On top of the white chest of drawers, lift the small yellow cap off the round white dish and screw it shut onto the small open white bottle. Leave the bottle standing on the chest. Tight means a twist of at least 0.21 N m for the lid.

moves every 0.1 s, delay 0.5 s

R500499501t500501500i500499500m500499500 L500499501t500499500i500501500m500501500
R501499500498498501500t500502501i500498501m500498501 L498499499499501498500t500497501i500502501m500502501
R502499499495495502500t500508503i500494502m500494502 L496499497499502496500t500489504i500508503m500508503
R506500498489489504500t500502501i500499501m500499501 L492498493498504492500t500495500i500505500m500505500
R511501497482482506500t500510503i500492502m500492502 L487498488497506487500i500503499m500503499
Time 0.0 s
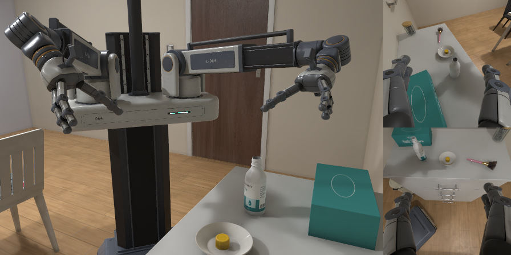C515 R451535407564571470459498409126t500425646i512574647m488574647e412497450 L560535421437550440436511576126t500575645i512426647m488426647e580506475

R515503497477478508500t500499498i500499499m500499499 L482500484496508484500i500501498m500501498
R516504497476478509500t500500498i500499498m500499498 L480501481495510483500t500499499i500502499m500502499
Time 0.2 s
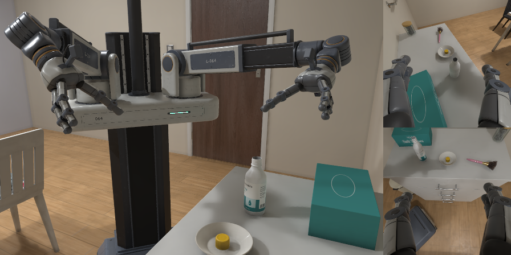C515 R451535407564571470460497408126t500426646i512573647m488573647e413497450 L560535421438550440437512576126t500574646i512427647m488427647e580506475

R517505497476478509500t500498497i500501498m500501498 L479501479495511483500t500497500i500504500m500504500
R518506496477478509500t500501500i500501500m500501500 L479501479496511483500t500496500i500505500m500505500
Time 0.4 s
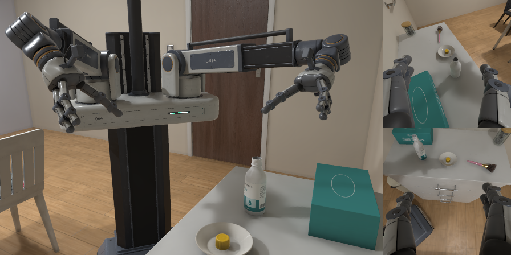C515 R452535407564570469467489406123t500430648i512570648m488570648e413498450 L559535420439553441439516578119t500568648i512432648m488432648e578505473

R517508496477479509500t500511502i500492502m500492502 L478502479496511483500t500496500i500505500m500505500
R516509497476479509500t500504500i500497500m500497500 L478503479496512483500t500496500i500504500m500504500
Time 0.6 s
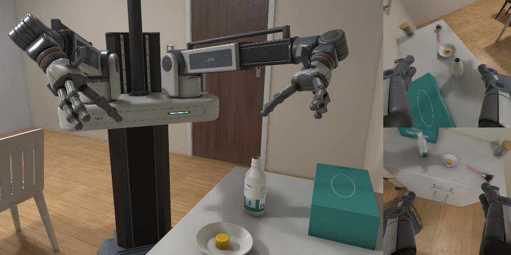C515 R456536406565569468484472405116t500433648i512567649m488567649e415499450 L555535416442558443446525581119t500568646i512432647m488432647e574502469

R515509498476480509500t500502499i500498499m500498499 L479504480496512483500i500504500m500504500
R515510498477480510500t500499498i500500498m500500498 L479505480497513483500t500497500i500504500m500504500
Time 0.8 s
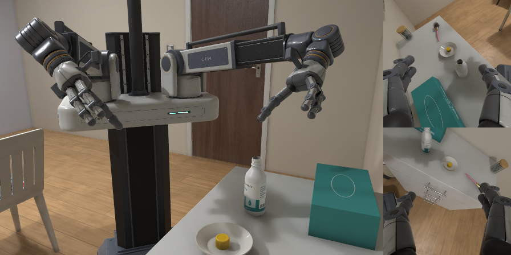C515 R459537405566568467501455411119t500431646i512568647m488568647e418500450 L551536412445563446457534584115t500567646i512435647m488435647e569500464

R514511498477481510500t500501499i500498499m500498499 L479507480497513484500t500493500i500504500m500504500
R514512498477481510500i500499500m500499500 L479508480497513485500t500497499i500505500m500505500
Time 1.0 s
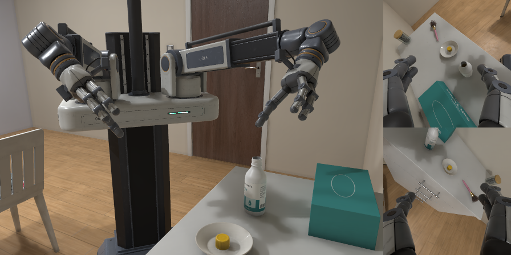C515 R463539404566567466519441421116t500434647i512567648m488567648e421502449 L546536407449569448469541586109t500564646i512438647m488438647e563498459

R513512498477481510500t500508501i500493501m500493501 L480509481498514485500t500493499i500505500m500505500
R513513498478481510500t500502500i500496500m500496500 L480510481499515485500t500498500i500505500m500505500
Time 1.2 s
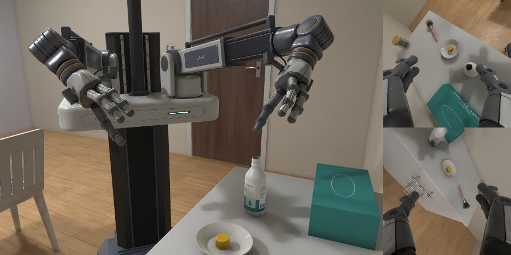C515 R467541403567565465534430437110t500437646i512564648m488564648e423505450 L542538402453573451483547587105t500562646i512440647m488440647e558497453

R512513498478482509500t500502500i500496500m500496500 L481512481499515485500t500493500i500505500m500505500
R512513497478483509500t500500499i500497499m500497499 L481514482500515486500t500498500i500505500m500505500
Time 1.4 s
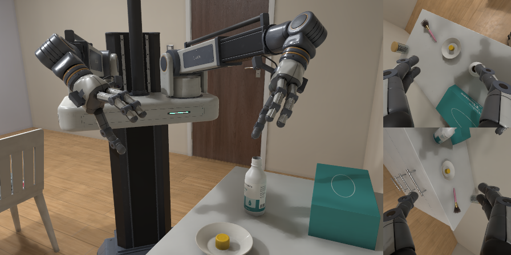C515 R470544402567564463547424455109t500437646i512563647m488563647e425507450 L538540398458578454497550587100t500560646i512442647m488442647e552496448

R512513497478483510500t500502500i500497500m500497500 L482516483500515486500t500492500i500505500m500505500
R511514496478483510500t500503500i500497500m500497500 L483517484500515486500t500498500i500505500m500505500
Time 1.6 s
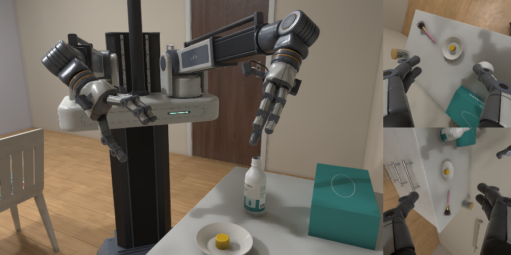C515 R473547402568563462558422476105t500439646i512562647m488562647e427510450 L533542394462582457512551585094t500557646i512445647m488445647e547496442

R510514496478484510500t500504500i500497500m500497500 L485519486501515487500t500492500i500505500m500505500
R510514496478484510500i500496500m500496500 L486521487502514488500t500498500i500505500m500505500
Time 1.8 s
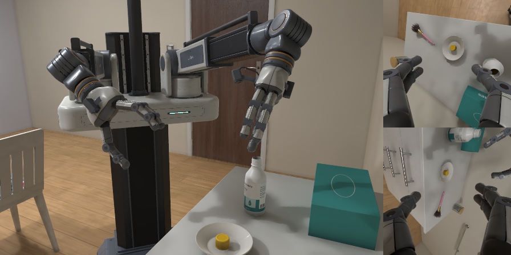C515 R476550401569561461565424497100t500441646i512558647m488558647e429513449 L529545389466585460527549583089t500554646i512448647m488448647e541496437

R510514496478484510500t500503500i500496500m500496500 L488523489502514488500t500492500i500505500m500505500
R510514495478485510500t500503500i500496500m500496500 L488524490502515488500t500498500i500505500m500505500
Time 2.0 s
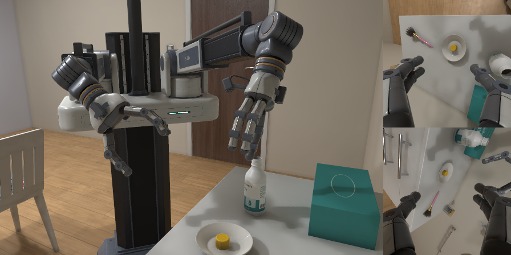C515 R478553400569560460570431517097t500442646i512556647m488556647e431516449 L526549386471589464541545579083t500551646i512451647m488451647e536498431

R509514496479486510500t500503500i500497500m500497500 L490525492503515489500t500492500i500505500m500505500
R509513497479486510500t500503500i500497500m500497500 L493526493503515489500t500496500i500505500m500505500
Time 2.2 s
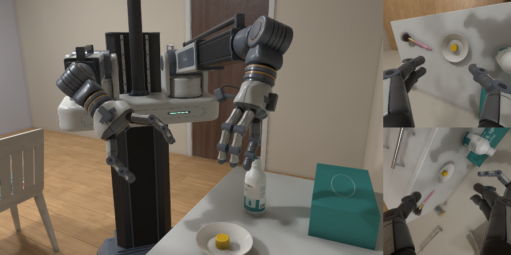C515 R481556399570559459571440536094t500444646i512555647m488555647e432519448 L523553382476592468554540574078t500548646i512454647m488454647e531500426

R507511497480486510500t500503500i500497500m500497500 L494526495504515489500t500495500i500505500m500505500
R505509498482488509500t500503500i500496500m500496500 L495524497504514490500t500495500i500505500m500505500
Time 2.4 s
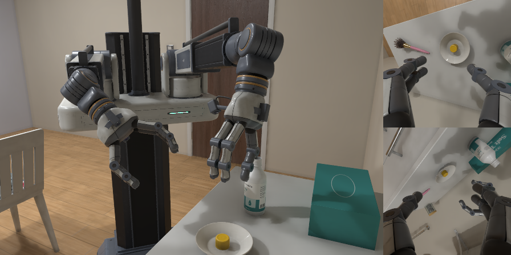C515 R483560397571557458570453554090t500446646i512552647m488552647e434523448 L520558380481594472565533568072t500545646i512457647m488457647e526503421

R503506498486491507500t500503500i500496500m500496500 L496520499504513491500t500495500i500505500m500505500
R502503500491494504500t500503500 L498516500504512492500t500495500i500505500m500505500
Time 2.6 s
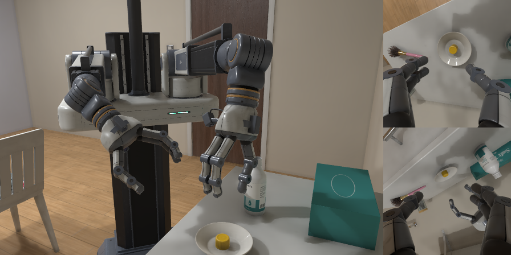C515 R485563396571556457567468567086t500447646i512550647m488550647e436526447 L518564378486596476575526561066t500543646i512459647m488459647e522507417

R501501501495497502500t500501500 L499511500504509494500t500495500i500505500m500505500
Rt500507500i500494500m500494500 L499507501503506496500t500495500i500505500m500505500
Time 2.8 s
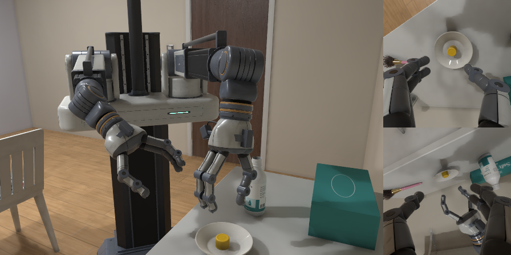C515 R487566395571555456561483578083t500449646i512549647m488549647e437529446 L517570376491598480583518552060t500539646i512462647m488462647e518511413

Rt500502500i500499500m500499500 L500502501501503498500t500496499i500503499m500503499
R500498501t500505500i500496500m500496500 Lt500488497i500509498m500509498
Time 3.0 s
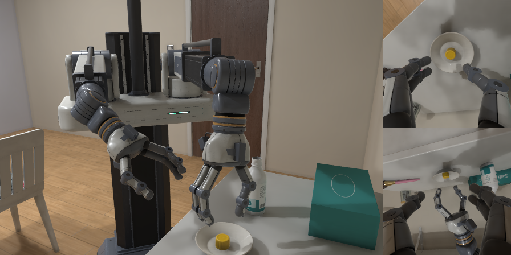C515 R487568395571554455556495583079t500451646i512547647m488547647e437530446 L516575376496599484589511544054t500536646i512465647m488465647e515515411

Rt500499500i500502500m500502500 Lt500495499i500504499m500504499
Lt500490498i500508499m500508499
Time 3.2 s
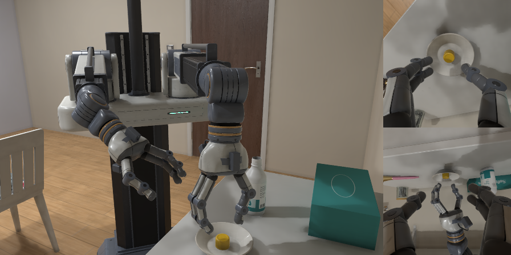C515 R488568395572553455553500585076t500452646i512545647m488545647e437531446 L516578376500599487592505538049t500533646i512468647m488468647e513517409

Rt500498500i500503500m500503500 Lt500505501i500497501m500497501
hold
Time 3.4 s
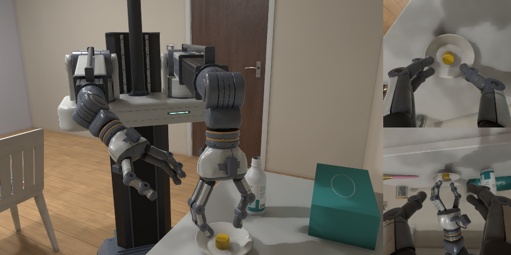C515 R488568395572553455553500585070t500455646i512543647m488543647e437531446 L516579376501599488593503535043t500530646i512470647m488470647e513518408

Lt500507502
R500497502 L500497502
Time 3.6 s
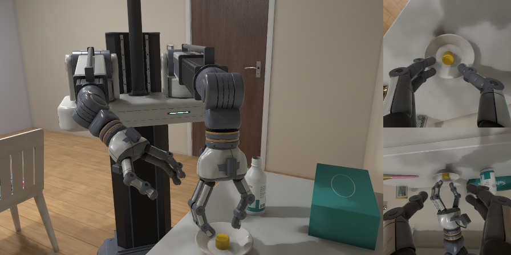C515 R488568395572553455553500585069t500456646i512542647m488542647e437531446 L516579376501599488593503535032t500524644i512475645m488475645e513518408

hold
hold
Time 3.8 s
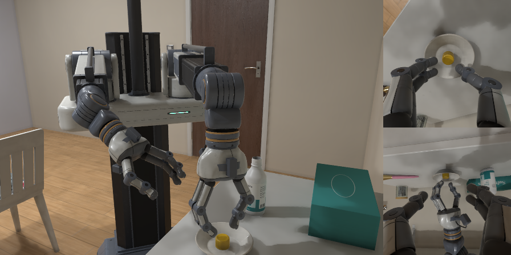C515 R488568395572553455553500585072t500455646i512544647m488544647e437531446 L516579376501599488593503535029t500522644i512476645m488476645e513518408

hold
L500505501
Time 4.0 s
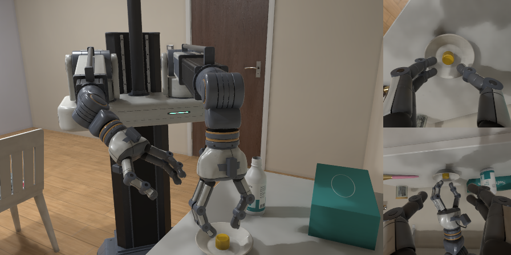C515 R488568395572553455553500585073t500454646i512545647m488545647e437531446 L516579376501599488593503536038t500528645i512473646m488473646e513518408

L501511501
L501514501
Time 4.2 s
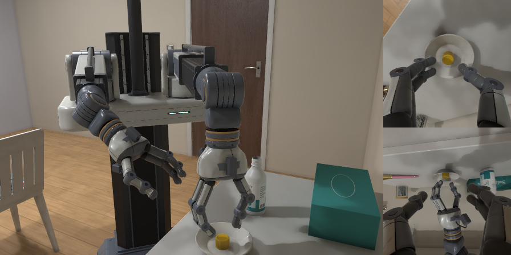C515 R488568395572553455553500585073t500454646i512545647m488545647e437531447 L516578376501599488593503536040t500529646i512472646m488472646e513518408

L500513501
L500510501
